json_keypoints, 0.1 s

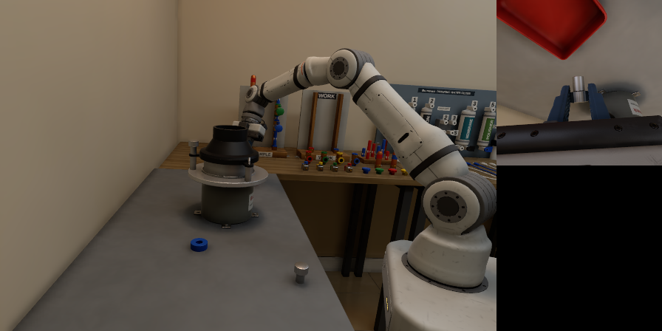R 648 -248 927, 8 43 -90, -98 18 0, 24. Camera 268 748 1175, 32 -91 -25, -94 -34 6
{"arm": {"points": [637.8, -299.2, 1034.5, 669.5, -251.6, 926.7, 625.8, -243.6, 926.5]}}

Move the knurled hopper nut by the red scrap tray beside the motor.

{"arm": {"points": [596.4, -313.4, 1013.8, 623.8, -239.1, 923.1, 603.9, -234.5, 923.2]}}
